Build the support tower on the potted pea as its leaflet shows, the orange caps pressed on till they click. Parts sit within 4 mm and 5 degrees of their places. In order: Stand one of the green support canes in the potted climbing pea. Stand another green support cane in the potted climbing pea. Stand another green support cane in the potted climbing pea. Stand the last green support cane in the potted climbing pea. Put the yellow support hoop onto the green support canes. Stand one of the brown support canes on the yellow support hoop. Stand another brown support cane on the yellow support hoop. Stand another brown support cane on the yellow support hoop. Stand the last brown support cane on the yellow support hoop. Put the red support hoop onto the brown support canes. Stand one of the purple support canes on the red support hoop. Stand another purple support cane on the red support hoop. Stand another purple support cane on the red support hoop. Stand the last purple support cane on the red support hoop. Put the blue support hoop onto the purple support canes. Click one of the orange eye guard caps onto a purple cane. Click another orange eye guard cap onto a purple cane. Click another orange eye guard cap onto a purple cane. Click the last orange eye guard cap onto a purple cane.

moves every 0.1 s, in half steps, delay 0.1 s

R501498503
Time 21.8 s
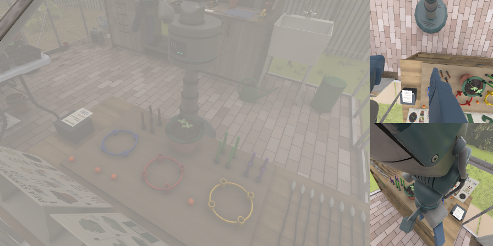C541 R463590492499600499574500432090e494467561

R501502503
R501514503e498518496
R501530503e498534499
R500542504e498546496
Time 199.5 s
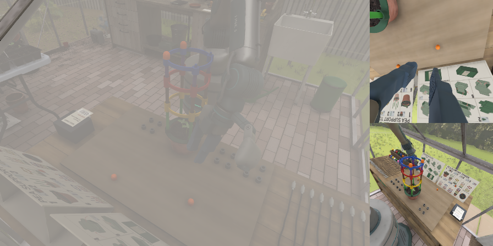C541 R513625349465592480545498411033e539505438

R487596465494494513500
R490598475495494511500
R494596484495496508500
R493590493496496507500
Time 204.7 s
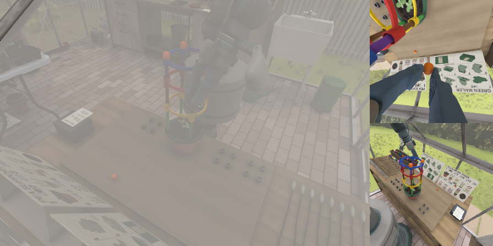C541 R509581370457586473550498413019e540486471

R498408563
R499420568
R500436569500500500500
R502462556
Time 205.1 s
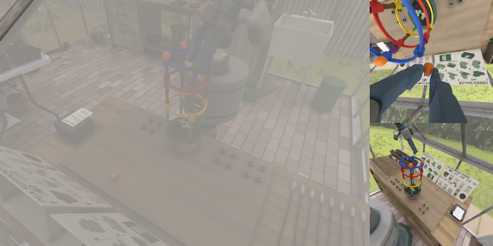C541 R509563384457586473550497413019e540481490

R501484539
R500504519
R500510507
R501508503
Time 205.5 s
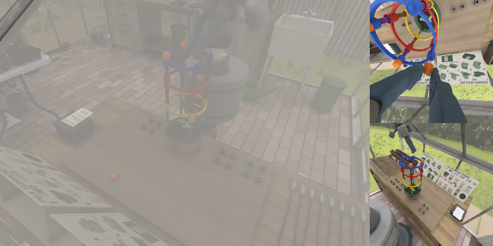C541 R509561391457586473550498413019e540480499

R502502504
hold
R501498503
hold
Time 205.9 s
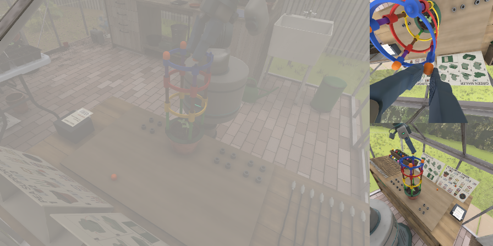C541 R509562391457586473550498413019e540480499

hold
R501506503
R501514503
R501516503
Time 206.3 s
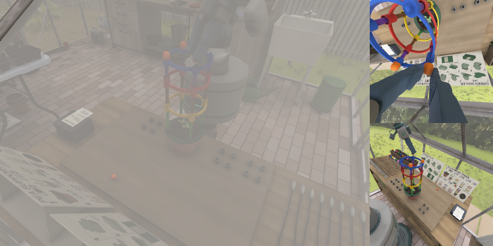C541 R509563391457586473549498413019e540480499

R501514503
R500508504
hold
hold
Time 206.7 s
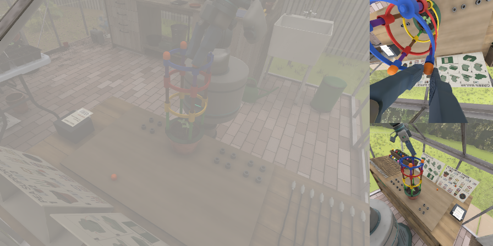C541 R509566391457586473550498413019e540480498

hold
R501508503
R501516503
R501518503
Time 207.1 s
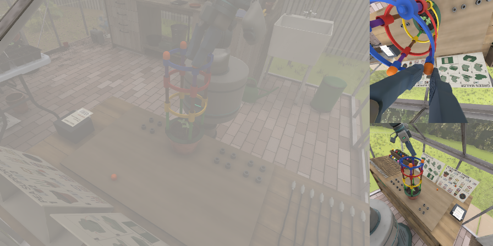C541 R509567391457586473550498413019e540480497

R501520503
R498520503
R498516503
R499502502
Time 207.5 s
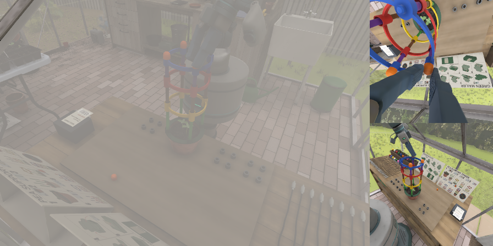C541 R509568391457586473550498413019e540480497

R499488502
R499484502
hold
hold
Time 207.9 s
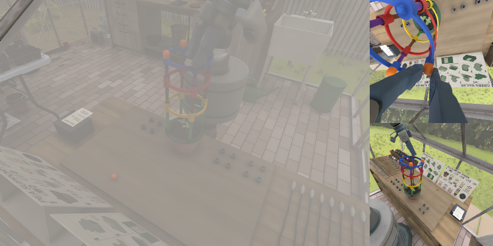C541 R509566391457586473550498413019e540480497

hold
hold
hold
R501502503
R500506504
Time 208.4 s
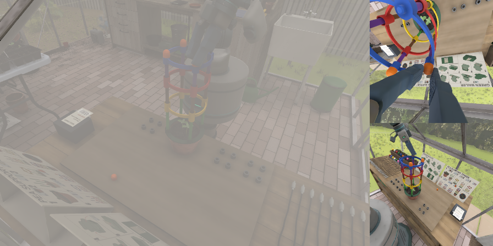C541 R509566391457586473550498413019e540480498

R500506504
R501502503500500500514
hold
hold
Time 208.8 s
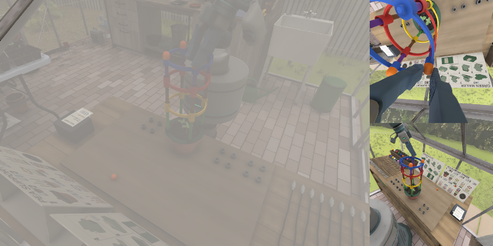C541 R509568391457586473550498413019e540480497

hold
hold
hold
R501494503
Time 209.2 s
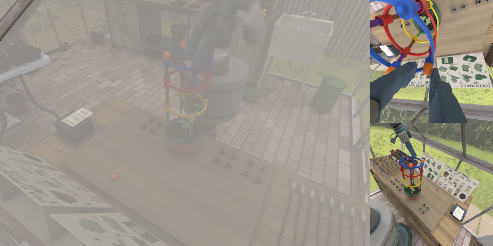C541 R509568391457586473550498413033e540480497

R502476501
R501458498
R490458493
R473474487
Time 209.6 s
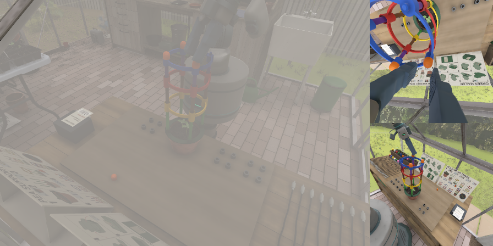C541 R509562390457586473550498413033e540480498

R449502476
R429526466500498500500
R421540461504488498500
R421548461509480497500
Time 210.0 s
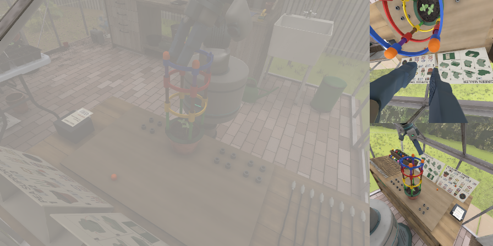C541 R497564383458587473551498414033e539481491

R421554461509476497500
R423558460509472497500
R426562464508472495500
R427564465508472495500
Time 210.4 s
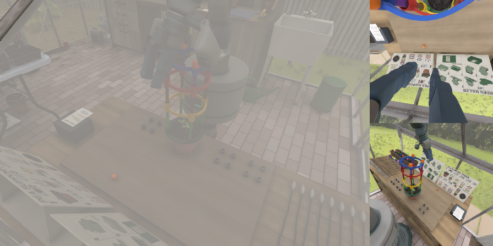C541 R480577373466590474567503425033e531484476

R430568469507472497500
R433574471507472497500
R433576478505474496500
R433578485505474496500
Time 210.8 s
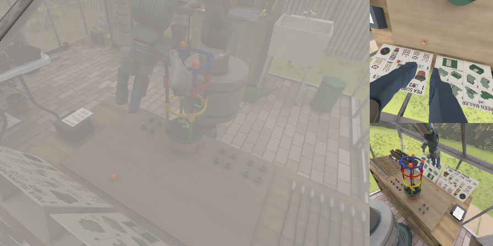C541 R464593366475593473581505441033e520491462

R434578495505472496500
R436580504505472496500
R446586506505472496500
R460594507502472497500
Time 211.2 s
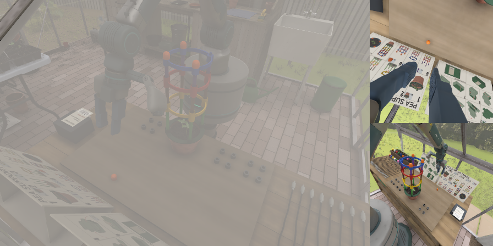C541 R450611364484595473591504459033e507501452

R474600507502472497500
R484602506502472497500
R492604505502472497500
R495604504502472497500
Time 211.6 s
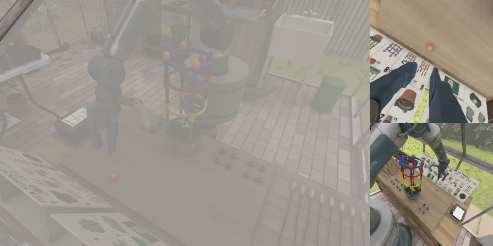C541 R444634365493596473598502480033e496513444

R498600503500474496500
R500594504499478497500
R501574503500486500500
R502554504
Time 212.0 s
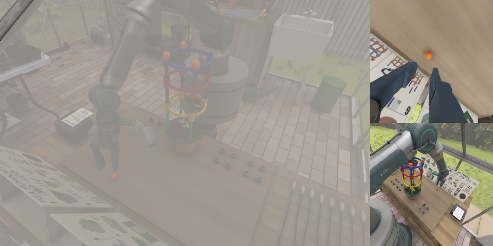C541 R443656365500597474600499498033e487527437

R502532501
R502518501
hold
R501500503
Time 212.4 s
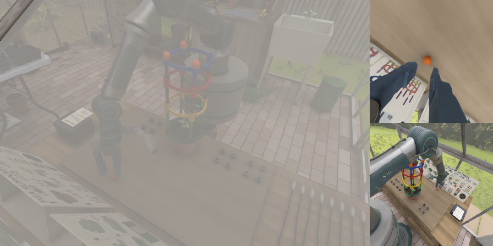C541 R443663365500597474600500499033e485533435

hold
hold
R498512503
R497526505
R498532503
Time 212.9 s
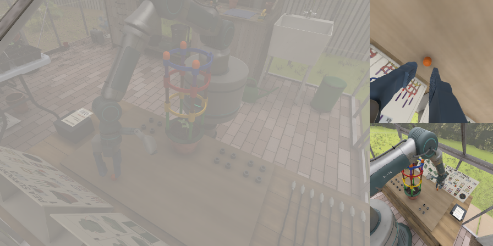C541 R443666365500597474600500499033e485534434

R497526501
R498520503
R498512503
R499504502
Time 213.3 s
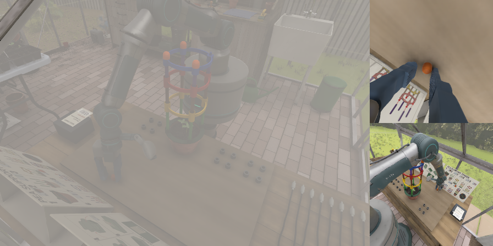C541 R442672366500597474600500499033e483539433

R499500502
hold
hold
R502498501500500500467
hold
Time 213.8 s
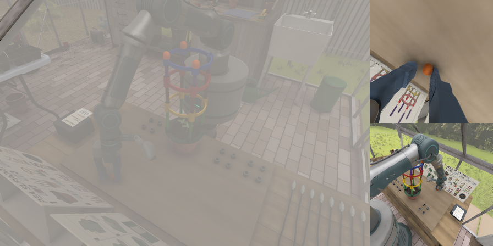C541 R442672365500597474600500499033e482540433

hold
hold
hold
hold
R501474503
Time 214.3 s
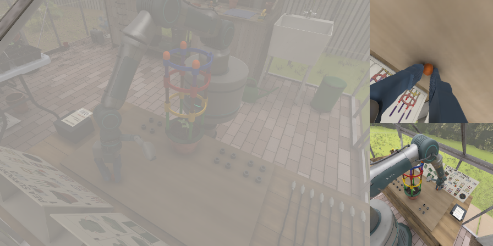C541 R442672365500597474600500499019e482540433

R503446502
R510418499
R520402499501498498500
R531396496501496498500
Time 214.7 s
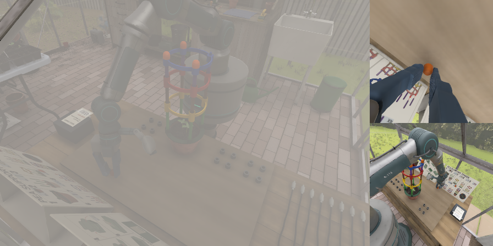C541 R443662365500596474600500499020e485533435

R542398494500494500500
R553404491500494500500
R561408490501494498500
R570416488501494498500
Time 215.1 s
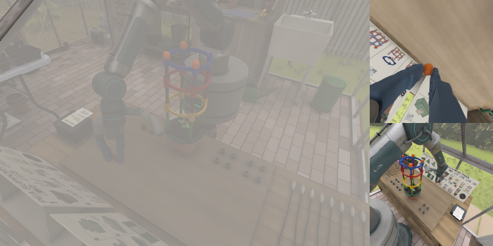C541 R451640364501596474600500503019e494518441

R577422488501496498500
R581424488501496498500
R583426489499494497500
R582426491499494497500
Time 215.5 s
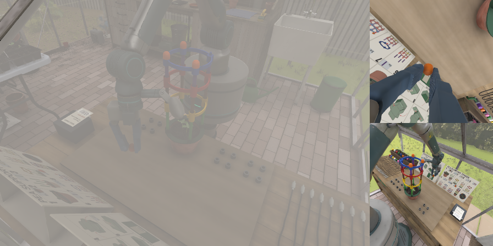C541 R468623361502597474600499506019e506507445

R580426494501494498500
R580424497500494500500
R581424500500494500500
R580424502499494497500
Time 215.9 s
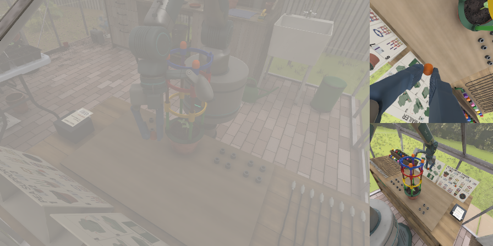C541 R486607359504597474599499510019e517498452

R579424506499496497500
R577424514501496498500
R575422524501494498500
R568424542501494498500
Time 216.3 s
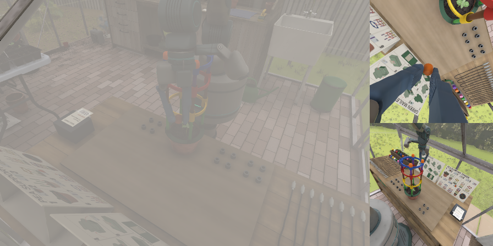C541 R503591360505597474599499514019e527491460

R562428559499494497500
R550434573499494497500
R541440584501494498500
R531448592
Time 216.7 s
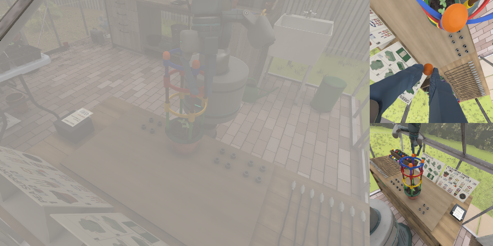C541 R517576372507596474598498518019e534484477

R524454599501496498500
R519458603501494498500
R518462605503494499500
R516466601503494499500
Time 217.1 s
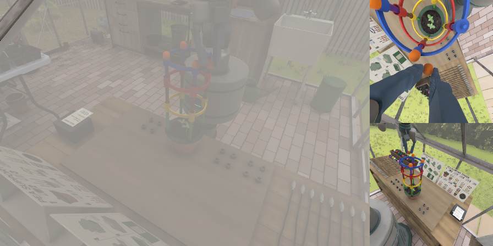C541 R523565393508596474598497522019e539480499

R513472594
R510486573501496498500
R506502547
R503512521
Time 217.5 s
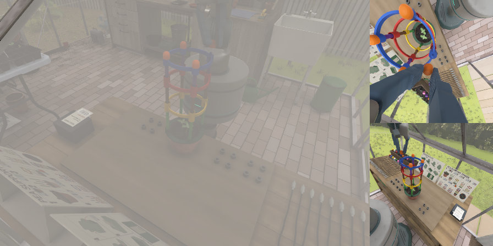C541 R526560412510596474597497525019e544480518

R501512506502500501500
R501508503
R501504503
hold
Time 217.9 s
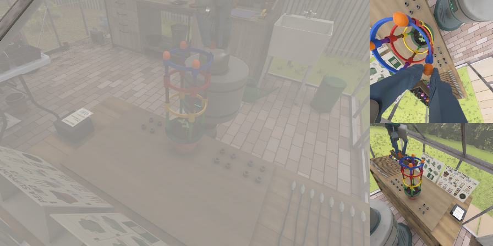C541 R526563414510597476597497526019e544481519

hold
hold
R500508504499500502500
R498518506
